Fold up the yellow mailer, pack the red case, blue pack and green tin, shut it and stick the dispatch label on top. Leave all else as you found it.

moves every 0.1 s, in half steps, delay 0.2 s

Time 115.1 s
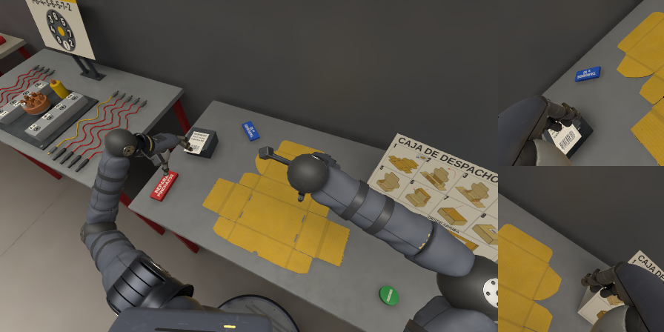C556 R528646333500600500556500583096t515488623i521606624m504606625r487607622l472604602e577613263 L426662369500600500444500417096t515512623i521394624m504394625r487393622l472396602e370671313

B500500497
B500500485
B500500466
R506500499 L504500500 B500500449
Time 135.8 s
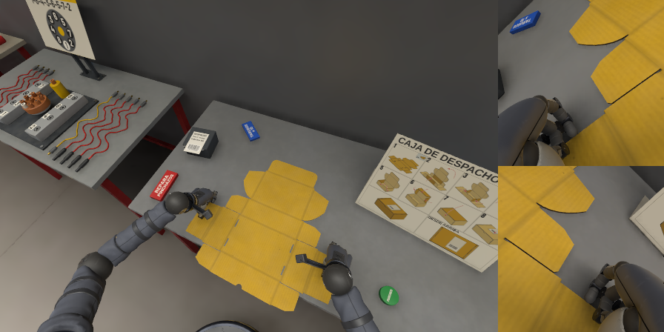C556 R545725294496599491546510588026t517519606i516575608m506544574r490540566l479539560e561682201 L439725350495600491454490412026t516481606i516425608m506457574r490460566l479461560e364688291

R482502462 L481500464
R485502470 L485500472
R490500483i500500499 L491500485
L497502494
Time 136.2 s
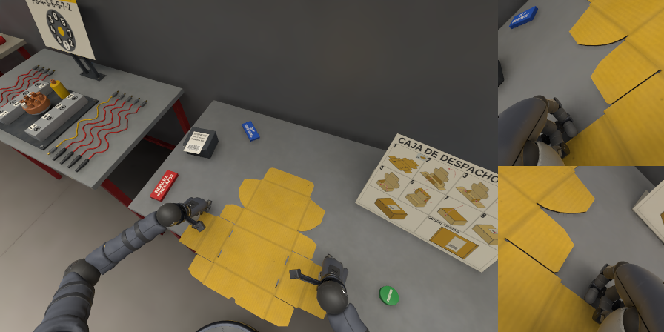C556 R540725285495599491546510588025t517519606i516575608m506544574r490540566l479539560e562682193 L434725342495600491454490412026t516481606i516425608m506457574r490460566l479461560e356688286

hold
hold
R502468504502496500500 L505472494500506500500
R501440510502490500500 L510448485502512500500
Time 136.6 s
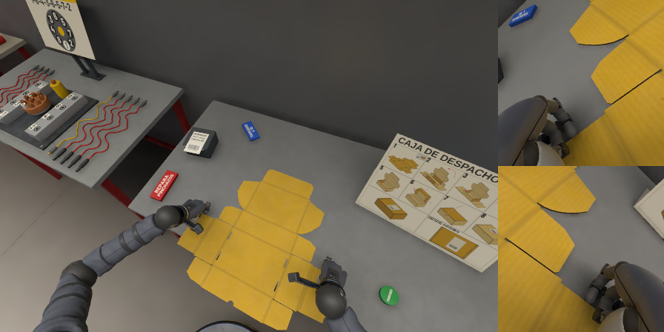C556 R540725284495599490546511588025t517519606i516575607m506544574r490540566l479539560e562682192 L433725340495599491454490412026t516481606i516425608m506457574r490460566l479461560e354688285

R504440520504478498500 L521450468504524500500
R505456535506466497500 L531470449504538498500
R507472547508454497500 L541488436504550498500
R509484555510444497500 L547500426504556496500
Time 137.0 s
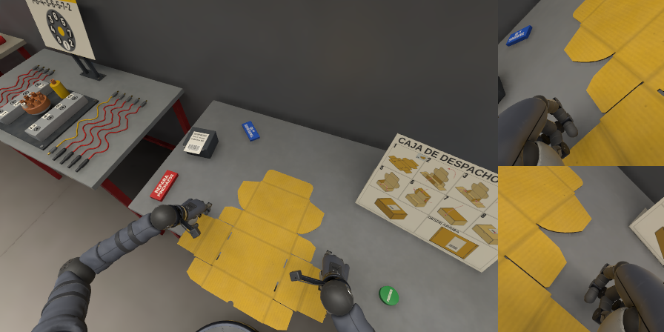C556 R540716286496600492539509592026t517519606i516575607m506544574r490540566l479539560e564679194 L435717337494600493445491417026t516481606i516425608m506457574r490460566l479461560e353685287

R510490559513440495500 L550504421506560497500
R510490561513440495500 L548506418506560497500
R510490561513440495500 L548506420506560497500
R510490559513440495500 L548506422506560497500
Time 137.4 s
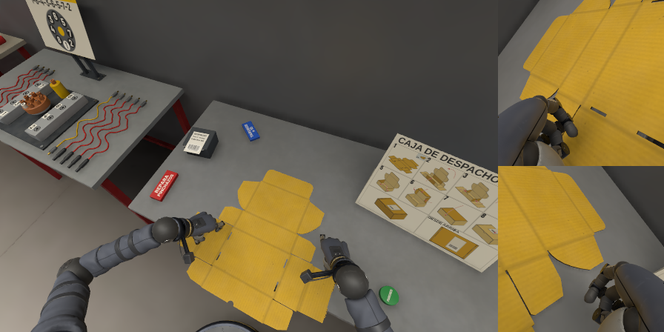C556 R542711298501600498501502600026t517519606i516575607m506544574r490540566l479539560e565675198 L445716322494600500417495445026t516481606i516425608m506457574r490460566l479461560e353685286

R510490559513438495500 L550504423506560497500
R510490559513438495500 L550504423506560497500
R510492557515442495500 L548504422506560499500
R509494555519446496500 L546506422506560499500
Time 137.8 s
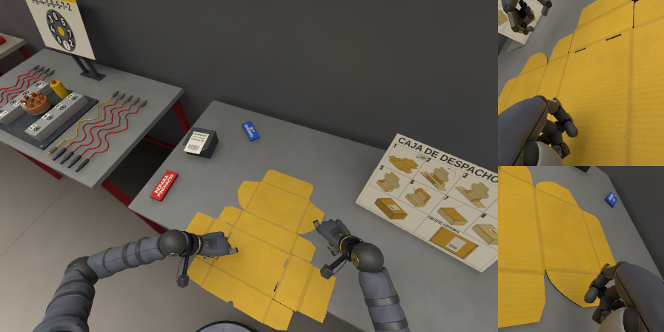C556 R544709313503600509452493587026t517519606i516575607m506544574r490540566l479539560e563673209 L457717302499600508400499492026t516481606i516425608m506457574r490460566l479461560e356687287

R509498549528452497500 L543510428504554496500
R508506541538460500500 L538514437504548496500
R509514533546468503500 L527524452502534498500
R509520531552476507500 L515532467502522500500
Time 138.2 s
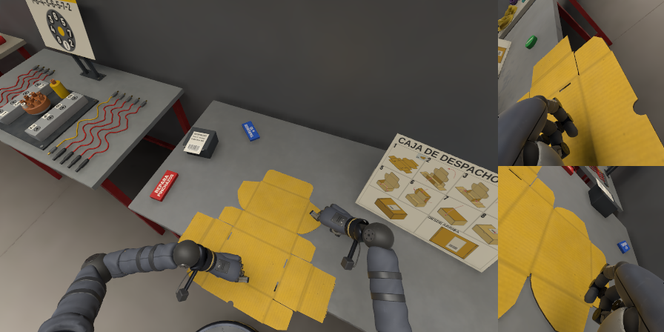C556 R546708324499597523425484564026t517519606i516575607m506544574r490540566l479539560e558672222 L466719288503599512405500530026t516481606i516425608m506457574r490460566l479461560e366690290

R507526527552480507500 L506524484
R504532524546484507500 L502510496
R500538518534488503500 L500508500
R497542512520492502500 L498514500
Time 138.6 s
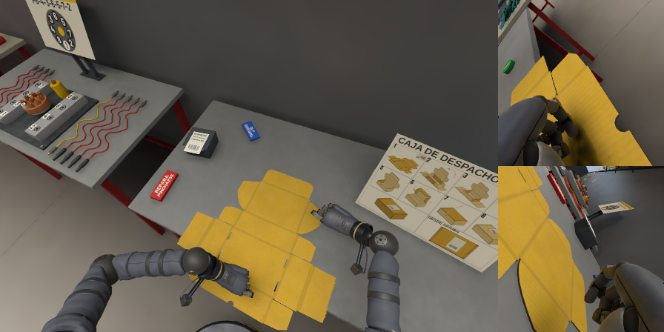C556 R547711332488583555416462539026t517519606i516575607m506544574r490540566l479539560e551679225 L470724281506599513412499547026t516481606i516425608m506457574r490460566l479461560e370693290

R497528506 L498518500
R496508504502500498500 L498520500
R483498508 L500512500
R468500515
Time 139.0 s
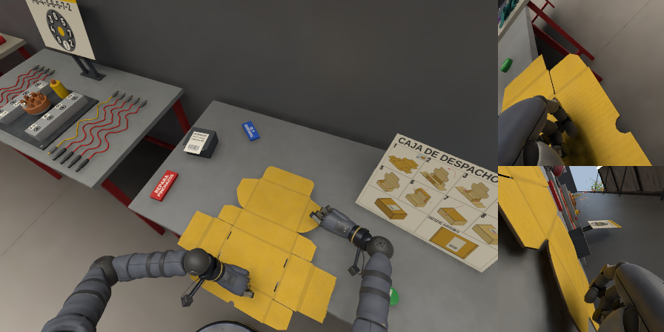C556 R547718335482572567415454526026t517519606i516575607m506544574r490540566l479539560e545681230 L470727281506599512412500547026t516481606i516425607m506457574r490460566l479461560e370693289

R460502520
R464500521
R479500512i500500501
R491500505
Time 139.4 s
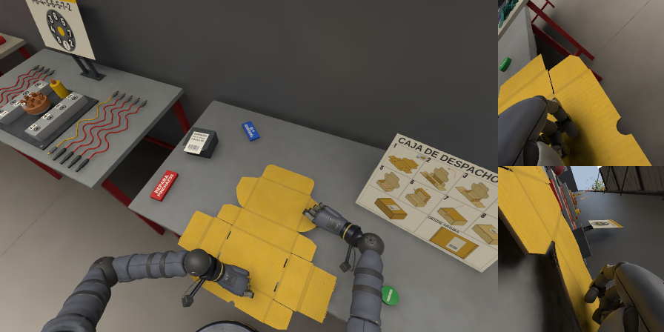C556 R540718339483572567415455527025t517519606i516575607m506544574r490540566l479539560e543682230 L470728281506599512412500547025t516481606i516425607m506457574r490460566l479461560e370694288

hold
R500500500 Li500499501
L500500502502502498500
L500486502515502491500t501500501
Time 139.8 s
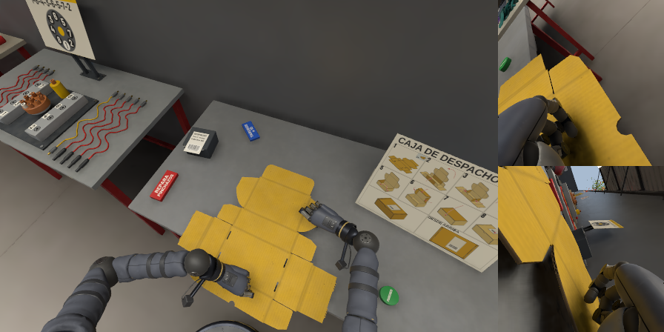C556 R538718340483572567415455527026t517519606i516575608m506544574r490540566l479539560e542683231 L470728281506599512412500547025t516481606i516425607m506457574r490460566l479461560e370694288

L503472506528500485500
L507468513536498479500t501500500
L512474521542500478500t500500499
L519484534551500475500i500500499
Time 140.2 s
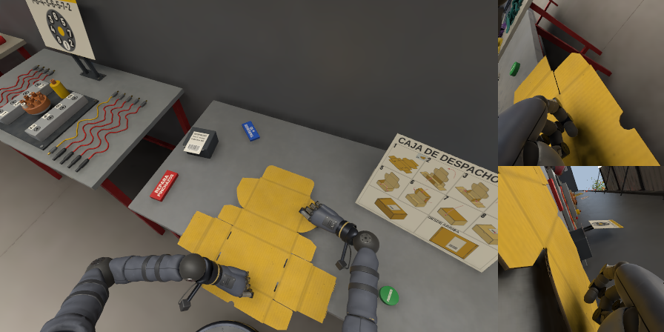C556 R538719340483572567415455527026t517519606i516575608m506544574r490540566l479539560e542683231 L471724282514596526412500547026t517482607i516424608m506457574r490460566l479461560e368693288

L524492545555500471500t499500500
Rt499500501 L525498549553500469500
L527504551551500471500
L522512542542500478500
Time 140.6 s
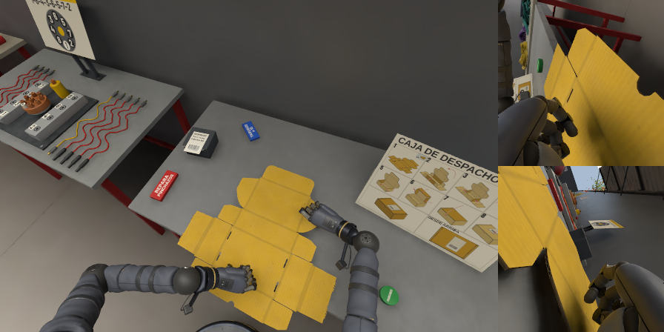C556 R538718340483572567415455527026t517519606i516575608m506544574r490540566l479539560e542683231 L476720292531575558412500547026t516481606i516424607m506457574r490460566l479461560e364695283

R500494498502498500500 L517520530530500485500
R495464485514486497500e515498487 L510528517517500492500
R491430473528474497500t500500499e522500478 L505532511508500497500
R486416462538468498500e520504476 L502524504
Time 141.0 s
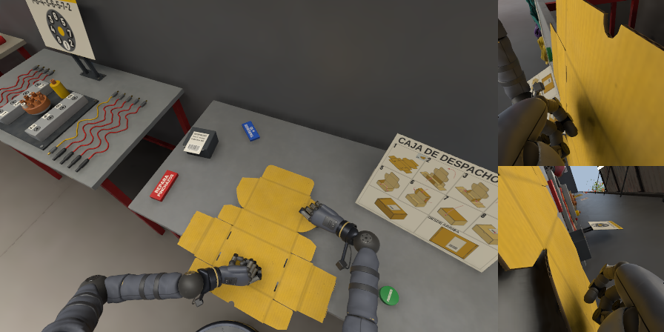C556 R538717339481571568414454524026t516518607i516575608m506544574r490540566l479539560e542683231 L481722300540552575412500547026t516481606i516424607m506457574r490460566l479461560e362700276

R484420460540468502500 Lt502501500i500500501
R484426456536472506500t500500499 Lt503501501i500500502
R480428454531476507500
R477430447527482511500t500501499 L498520504t504501501
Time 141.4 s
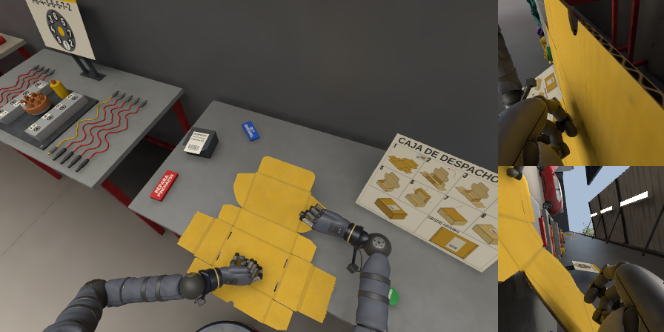C556 R534699331465551579412453492027t516518607i516575608m506544574r490540566l479539560e546683226 L481723301542549577412501548025t514481606i516425606m506457574r490460566l479461560e362701273

R472436441523488512500 Li500499502
R468446435515488510500e509528445 Lt505501500
R464454432509486507500e511520447
R463464428503484506500e509518449 Lt506501500i500498502
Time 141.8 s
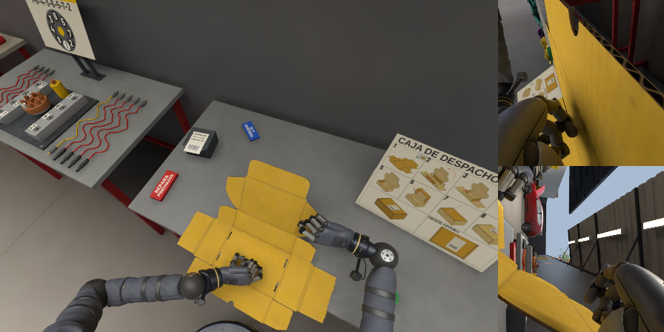C556 R528684319453532582417451472027t517518606i516575608m506544574r490540566l479539560e547689218 L481723301542549576412501548025t514481606i516426607m506457574r490460566l479461560e361701274

R461472424499484506500t499501499e507516448 Lt506500501
R459484422498484504500e507516446 Li499498503
R460496420498484502500e504516442
R460508420498486502500e500518438 Lt507501501
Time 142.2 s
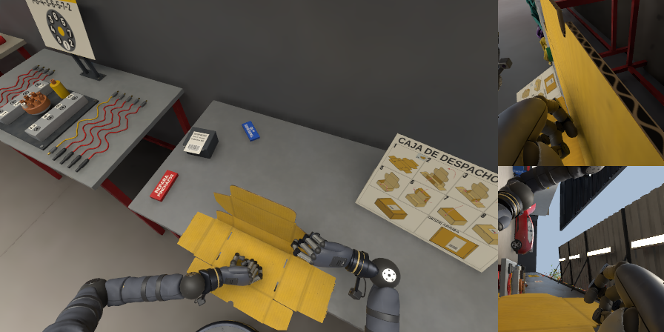C556 R520677305444529578422449463026t517518606i516575608m506544574r490540566l479539560e549693206 L481724301542549576412500548025t514482606i516426607m506457574r490460566l479461560e361701274

R459518422498490502500e495518431 Li500497502
R459530424e490520423 Lt507501500
R459540426e486520418
R461550430t501500500e480518420 Lt508501500
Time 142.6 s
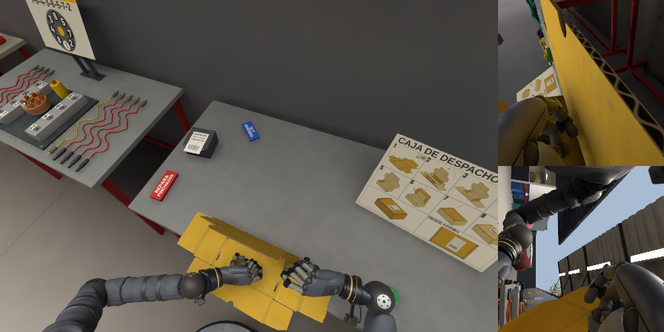C556 R510678285437529572427448457026t516519606i516575608m506544574r490540566l479539560e550697192 L481723301542549576412500548025t515481606i516425608m506457574r490460566l479461560e361701274

R466550438t502500500e479514428
R481534464
R495514489t502500500
Rt502500500 Lt508501501
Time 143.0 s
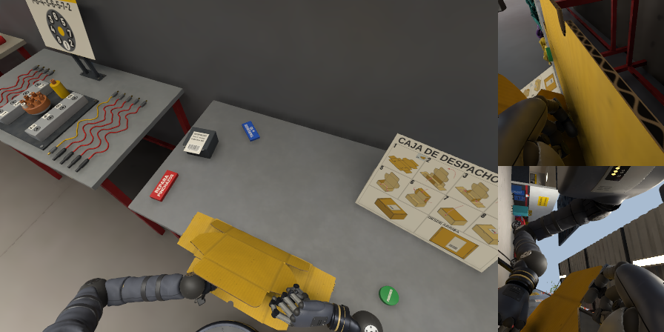C556 R502687271437529572427447457026t516519606i516575608m506544574r490540566l479539560e546701174 L481723301542549577412500548025t515481606i516425608m506457574r490460566l479461560e362701274

Li500498501
hold
Lt509502501
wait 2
Li500498500
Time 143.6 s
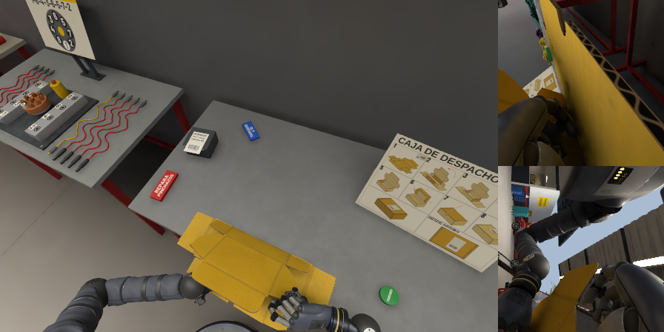C556 R502688269437529572427447457026t518519606i516575608m506544574r490540566l479539560e545701172 L481723301542549577412500548025t515481606i516425608m506457574r490460566l479461560e362701274

Rt501499501
hold
Lt510502501
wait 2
R500502504t500499500
R501502506t499500500 Lt510503501
Rt499500500 Li500500501
hold
R500502502
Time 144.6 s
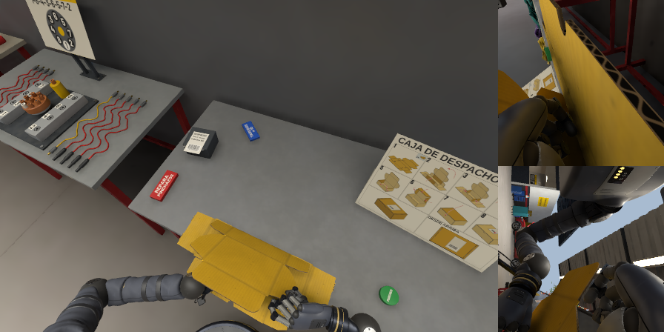C556 R502688270437529572427447457026t518518607i516575608m506544574r490540566l479539560e545701173 L481723301541549577412499548026t516481606i516424608m506457574r490460566l479461560e362701274

Lt511502501
R508488517
R524466545 Li500499500
R536452568t499500500 Li500500499
R541454578
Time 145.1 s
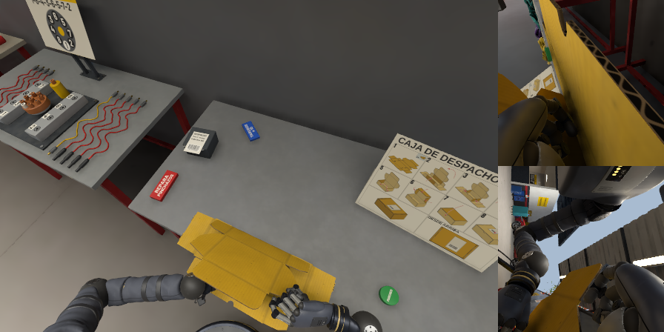C556 R502688271437529572427447457026t517518607i516575608m506544574r490540566l479539560e545701174 L481723301541549577412499548026t516482606i516424608m506457574r490460566l479461560e362701274

R542464581e518476584
R542474583500504500500e512474578
R544484585502510500500e505478569
R544496585502514498500
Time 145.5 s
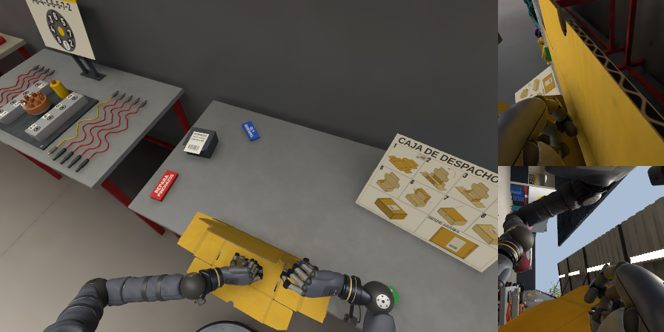C556 R512677288436529572427447457026t516518606i516575608m506544574r490540566l479539560e549697192 L481723301541549577412499548026t516481606i516424607m506457574r490460566l479461560e362701274

R542510585502518498500
R540522584502518496500
R540532580498518496500
R541540578495516493500
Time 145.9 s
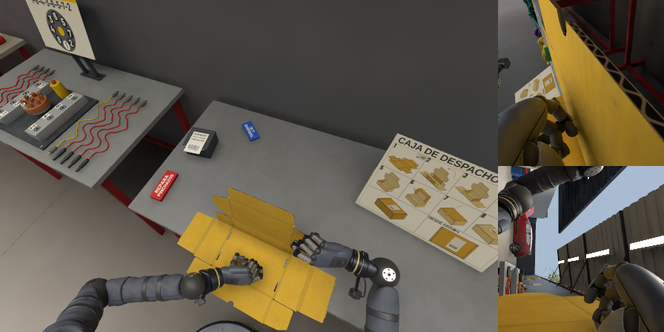C556 R520677304443528577423448462026t516518606i516575608m506544574r490540566l479539560e549693206 L481723301541549577412499548026t516481606i516424607m506457574r490460566l479461560e362701274

R537550574489514491500e497470552
R533558570483512488500e499464554
R527550553485508490500e498470542
R514526525492504495500 Lt512503501
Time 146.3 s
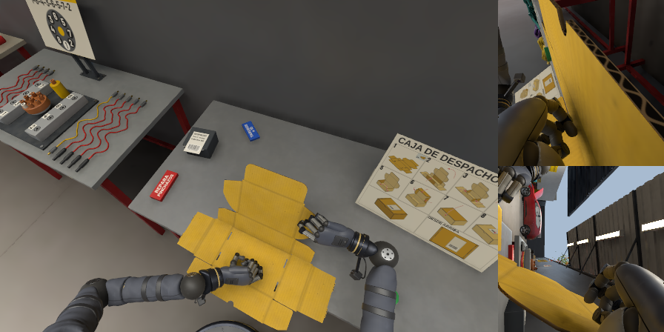C556 R529686323454535581417451474026t516518606i516575608m506544574r490540566l479539560e547688218 L481723301541549577412499548026t516481606i516424607m506457574r490460566l479461560e362701274

Lt512503502
hold
hold
R517524474495492489500
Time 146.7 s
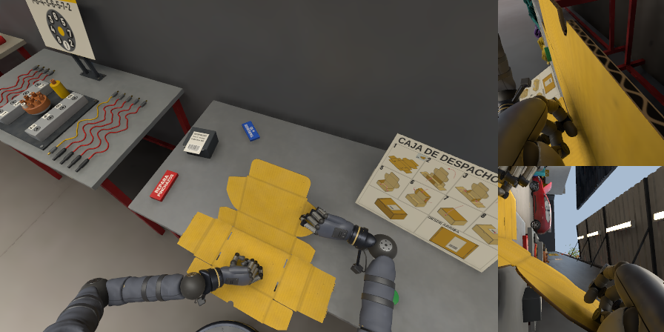C556 R532691327457541581415452478026t516518606i516575608m506544574r490540566l479539560e547684224 L481723301541549577412499548026t516482606i516424607m506457574r490460566l479461560e362701274

R527546446490486479500
R508562438489484473500
R475568447489484473500
R458568458488484475500
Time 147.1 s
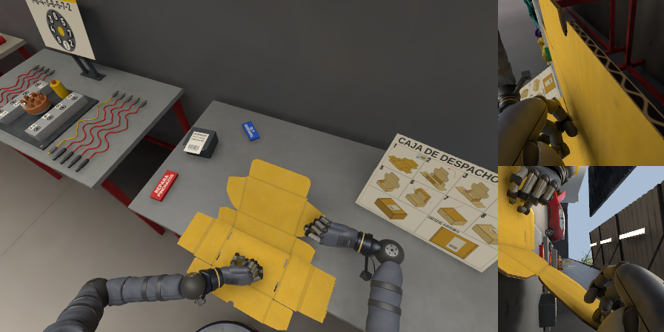C556 R535698320457548576412460475026t516518606i516575608m506544574r490540566l479539560e550684221 L482723301541549577412499548026t516482606i516424607m506457574r490460566l479461560e362701274

R459562466490486477500
R465554470492488479500
R472542473492490481500
R477522472493494485500e511500475
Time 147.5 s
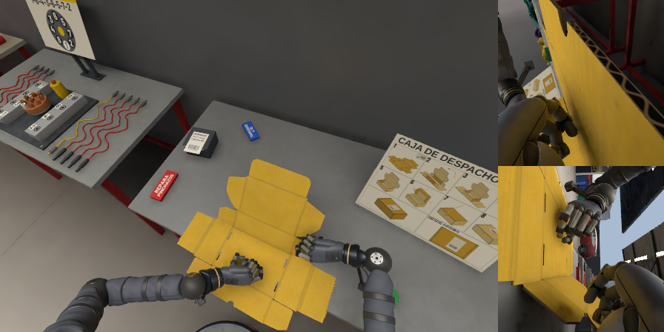C556 R527712310459561568409475468026t516518606i516575608m506544574r490540566l479539560e551688214 L482723301541549577412499548026t516482607i516424607m506457574r490460566l479461560e362701274

R475504469495500491500
R473486471498506496500
R467476473500510500500 Lt512502501
R458476478502512502500
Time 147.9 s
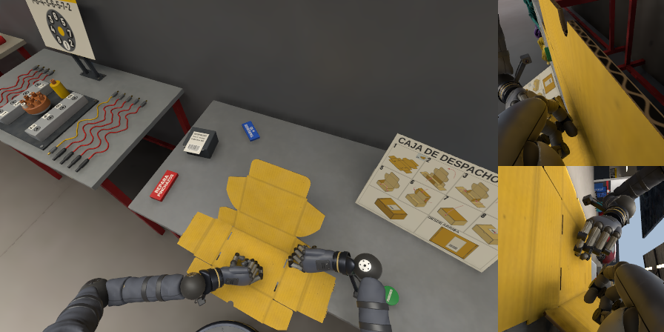C556 R522716303464568564407483466026t516518607i516575608m506544574r490540566l479539560e552689208 L482723301541549577412499548026t516482607i516424607m506457574r490460566l479461560e362701274

R451480487502512502500
R448486497502514502500t499501500
R445492505500514502500
R446498515497516506500
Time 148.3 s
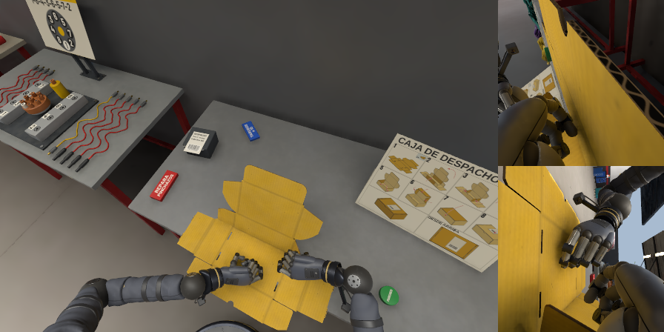C556 R514711299469567567405483474027t517518607i516575608m506544574r490540566l479539560e553692199 L482723301541549577412499548026t516482606i516424607m506457574r490460566l479461560e362701274

R449502525495518512500t499502499m500499500
R456508538490524517500t497503498 Lt512501501
R467510549486528523500t497503499e476516522
R479512552483532526500t498502499
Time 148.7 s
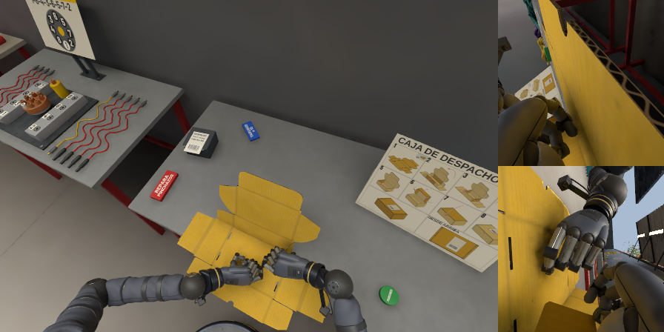C556 R502710302475567570403477489027t517518607i516575608m506544575r490540566l479539560e550695198 L481723301541549577412499548026t516482606i516424607m506457574r490460566l479461560e362701274

R489514555483534526500t499501500
R497522554479532526500
R501522546482524522500
R505504511500502502500t501499500
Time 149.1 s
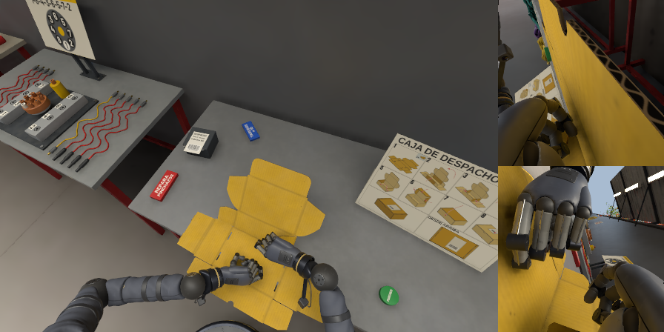C556 R498713313479572566410459515024t515520606i516575608m506544574r490540566l479539560e544698203 L481723301541549577412499548026t516482606i516424607m506457574r490460566l479461560e362701274

R509484473518478480500
R516478455523464470500
R522482456521462470500t502499501
R534486459519464472500t501499501
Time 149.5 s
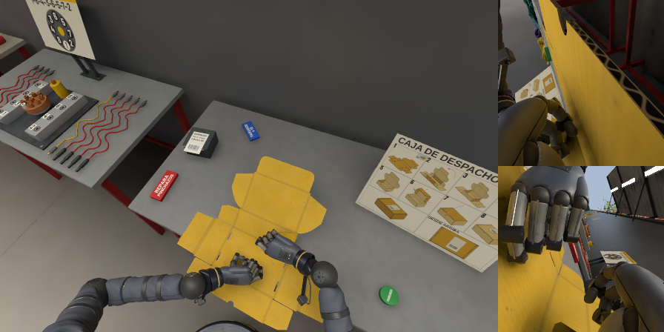C556 R499712312478571567408462511025t516519606i516575608m506544574r490540566l479539560e544699204 L481723301541549577412499548026t516481606i516424607m506457574r490460566l479461560e362701274

R542488460512468477500 L498516504494498499500t512507503i499496502
R539486454499482488500 L497498506489492505500t513515512i499488514
R527486446484500496500 L495480512484484515500t513522517i499484518
R507496432468512503500 L494474520477472526500t507532512i500480512
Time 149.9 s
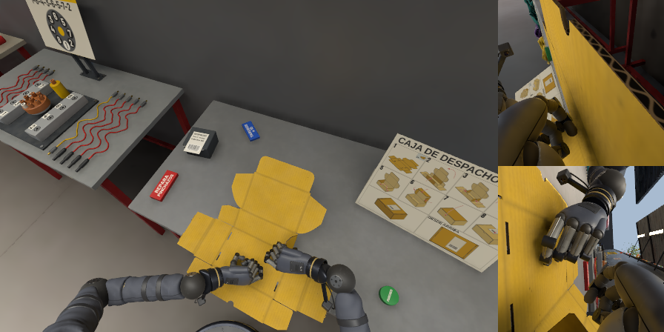C556 R505709304475567570403479486026t517518607i516575608m506544574r490540566l479539560e550694201 L482723301541549577412499548027t516482607i516423608m506457574r490460566l479461560e362701274

R488508418455516506500 L496476524469464533500t505527502i501486503
R475518409447520507500 L498474522464460537500t497512499i501490499
R467522406443524508500 L498474522464462539500t490501500
R451522409448528515500e515486449 L496476524461472532500t490497501i500497499
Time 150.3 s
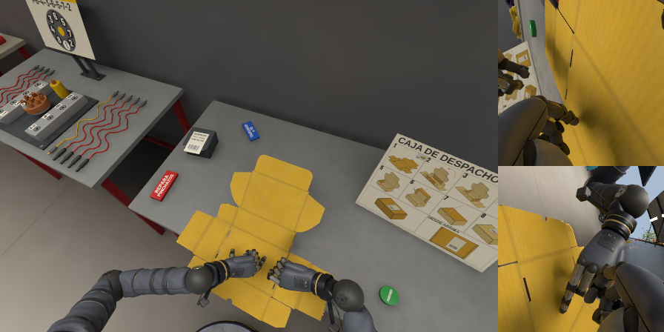C556 R507709287479582552403476499026t517518607i516575608m506544574r490540566l479539560e557690191 L480718305512569572405488528072t526515622i515398625m506457574r490460566l479461560e373702280

R436518413458534522500 L493482527455486524500
R417516420467540527500 L491490531449506509500
R409514425477546532500 L491496533444520496500e500484516
R416514435487546529500 L490500535441524488500
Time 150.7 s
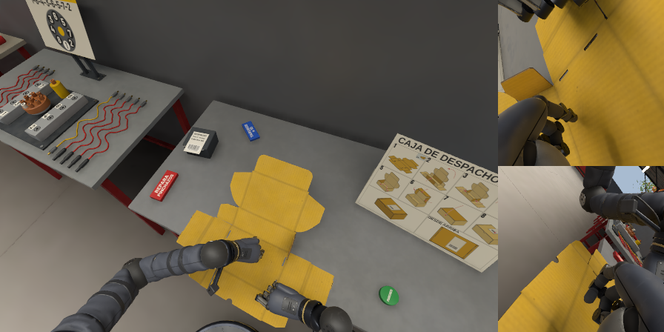C556 R495714266476593526410468530026t517518607i516575608m506544574r490540566l479539560e560687179 L478715309486587547406474520072t516513623i516394624m506457574r490460566l479461560e391700288

R434516451496544524500 L492504535443524486500
R460524474504540517500 L495516528457520490500
R483530492511538507500 L496532516473514493500
R500534504516536500500 L497542508486506497500
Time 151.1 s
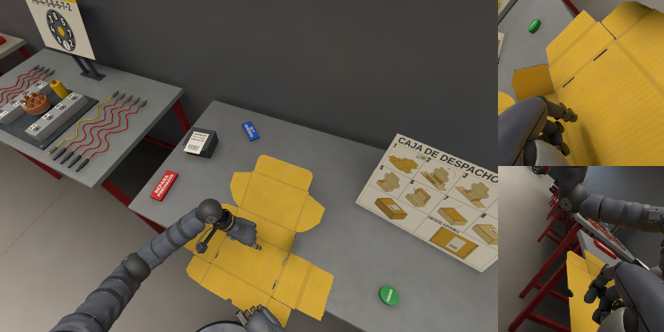C556 R479717254467590529433456560026t517518607i516575608m506544574r490540566l479539560e554690161 L476716316498600509410494543072t516512623i516394624m506457574r490460566l479461560e392696292

R507534511517534496500 L500542502
R514532519515528493500 L500528498
R518528526513522493500 Lt499498501
R522520538508516497500
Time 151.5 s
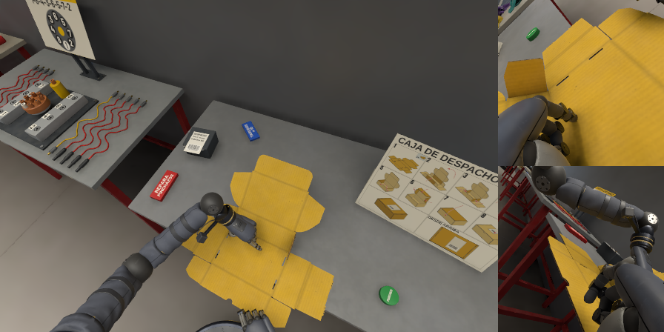C556 R479723256476585546450448570026t517518607i516575608m506544574r490540566l479539560e539696147 L476722317501600500412500547074t516514622i515394624m506457574r490460566l479461560e393696291

R524510543504510498500 Lt500497501
R517504530502504498500
R507502513 Lt500496501
hold
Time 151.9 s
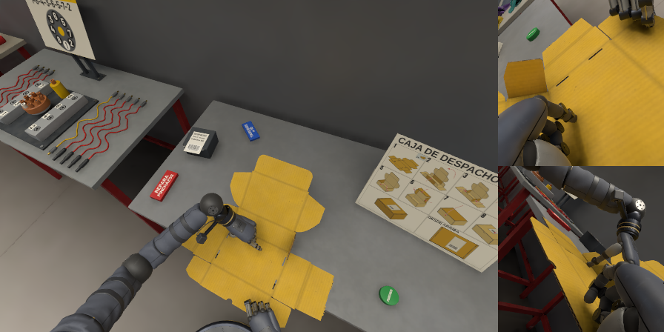C556 R484727263483583553456445571026t517518607i516575608m506544574r490540566l479539560e531701146 L476722316501600500412500547074t515514622i515394624m506457574r490460566l479461560e393696291

Lt500495501
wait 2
Lt500495501
Lt500495501i501501500
Lt500494501
Lt499495501i500503501
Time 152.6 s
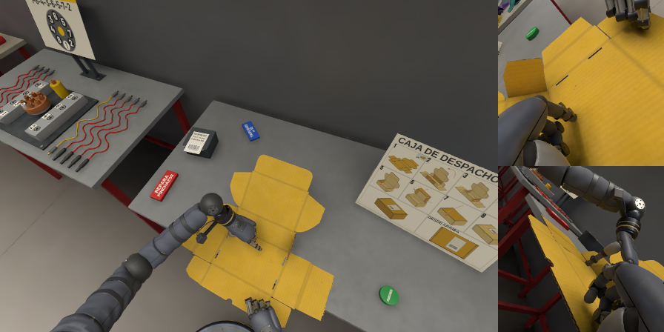C556 R484727264483583553456445571026t517518607i516575608m506544574r490540566l479539560e531701147 L476722317500600501412500547073t515513622i515393623m506457574r490460566l479461560e393696291

Li500505502
Li500507502
Li500508502
Li500509502
Li501510503
Li501511503
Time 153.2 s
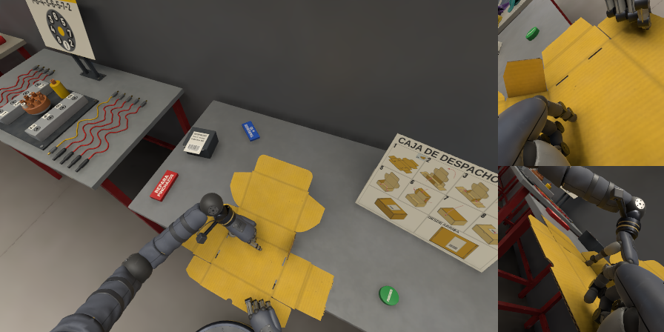C556 R484727264483583553456445571026t517518607i516575608m506544574r490540566l479539560e531701147 L476722316500600501412500547073t515514622i515394623m506457574r490460566l479461560e393696291

Lt499494501i501513504
Li501514504
hold
hold
Li501513503
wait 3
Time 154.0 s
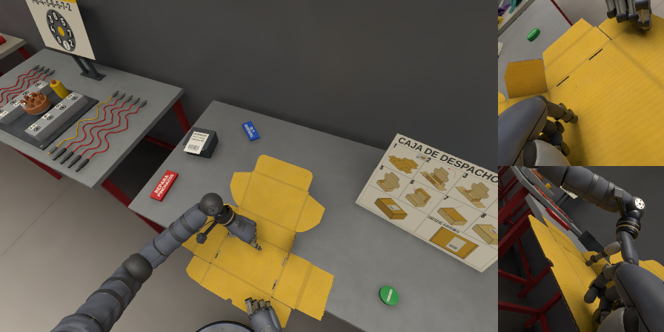C556 R484727264483583553456445571026t517518607i516575608m506544574r490540566l479539560e531701147 L476722316501600500412501547073t515514622i515396624m506457574r490460566l479461560e393696291

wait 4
Lt498493502
hold
hold
L496522502t498493501
hold
hold
R501486510489500509500e497510514
R500466522476500520500e502518540
R501454530467502527500e510522563
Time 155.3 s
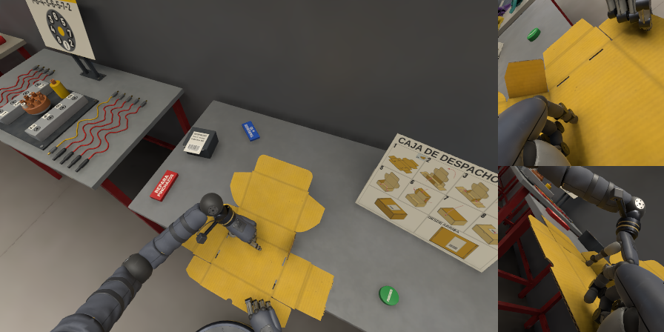C556 R484727264483583553456445571026t517518607i516575608m506544574r490540566l479539560e531701147 L476722316501600500412501547072t515514622i515396624m506457574r490460566l479461560e393697291

R507450533461502530500e515522576
R508454541458506522500t498502499e511526596
R509458549459510510500e505524613 Lt501495501i503511503
R513468554464516494500t497503498 Lt502495501i504511503
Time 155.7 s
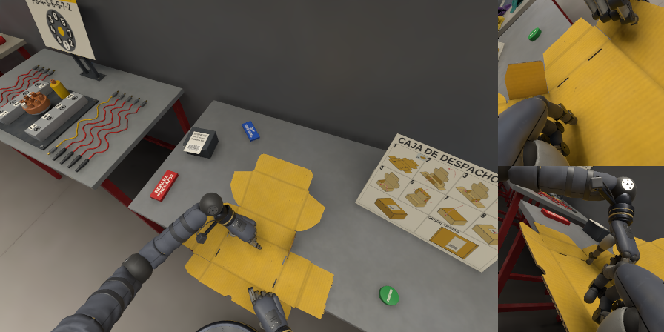C556 R484718268467589531467458585028t518516608i516575608m506544574r490540566l479539560e532706158 L477721317501600501412501547071t513513622i513398624m506457574r490460566l479461560e393696291

R515478554470524479500t497504498
R519486552477532466500 Li504511503
R521490552482536460500 Lt503495501
R525496551486534458500 Li505511503
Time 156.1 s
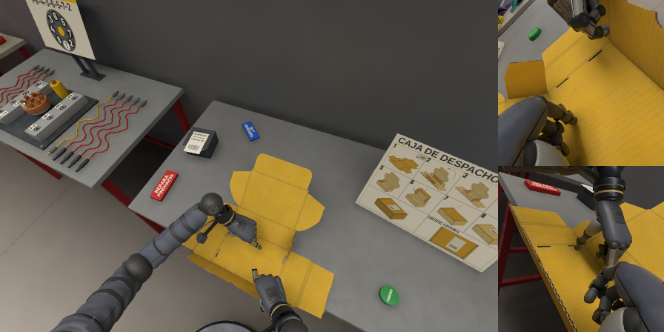C556 R486713275473595514476480595027t517517607i516575608m506544574r490540566l479539560e532710181 L477721317501600501411501547070t513512622i514398624m506457574r490460566l479461560e393696291

R527504551488534459500
R529512549488532461500 Lt504496502
R530518547490528463500
R523516534495520473500 Lt504496501
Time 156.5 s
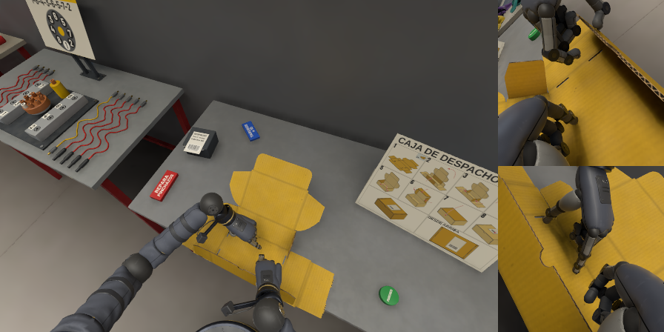C556 R493712286508600504500496600026t517518607i516575608m506544574r490540566l479539560e527710202 L477721317501600501411501547070t513512622i515398625m506457574r490460566l479461560e393696291

R512508517t498502499 Lt504495501
Rt498502499 Lt504496501
Li504510502
Lt505496501
